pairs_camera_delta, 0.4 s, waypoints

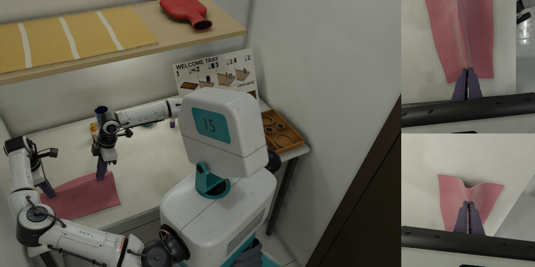R -384 164 1270, -30 78 55, 47 62 -63, 4. L -543 218 1205, 6 68 73, 47 62 -63, 4. Base. Camera 1085, 3 -73 -69

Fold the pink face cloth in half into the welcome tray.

R: position x=+66 y=-42 z=-12 rotation rx=+0.0 ry=-5.4 rz=-5.4 grip=+2 | L: position x=+82 y=-29 z=-26 rotation rx=+0.5 ry=-5.5 rz=-5.6 grip=+1 | base forward=+0 left=+0 turn_left=+0.0
